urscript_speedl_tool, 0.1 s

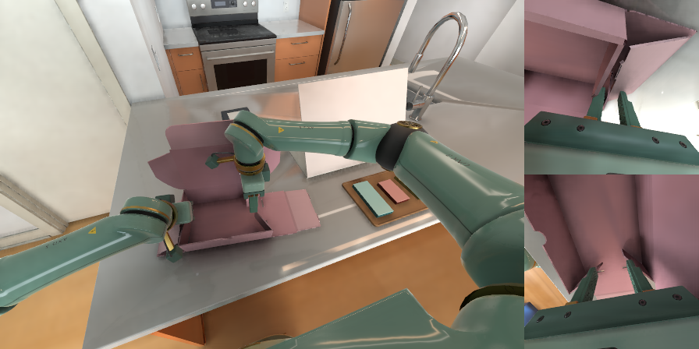R -29 444 324, 0 100 -3, -19 3 98, 52. L -229 473 304, -12 79 60, -98 -1 -19, 24. Base. Camera 521, 0 73 68, 100 0 0

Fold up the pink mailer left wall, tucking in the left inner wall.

speedl(in_tool([0.000, 0.000, 0.000, 0.00, 0.00, 0.00]), a=5) # right
rq_move(132) # right
speedl(in_tool([0.000, 0.000, 0.000, 0.00, 0.00, 0.00]), a=5) # left
rq_move(203) # left
set_base([0.000, 0.000, 0.00])
